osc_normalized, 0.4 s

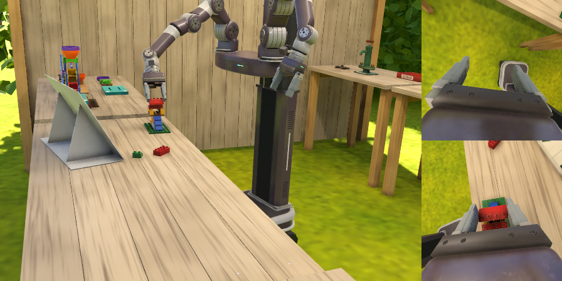R 559 7 145, 17 65 -74, 97 -26 0, 62. L 262 497 243, 37 -13 -92, -10 -99 10, 94. Base. Camera 1396 1764 543, -52 -80 -29, -84 53 3

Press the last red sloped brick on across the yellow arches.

[-0.014, -0.025, -0.122, 0.000, 0.000, 0.000, -0.11, 0.000, 0.000, 0.000, 0.000, 0.000, 0.000, -1.00, 0.000, 0.000, 0.000]
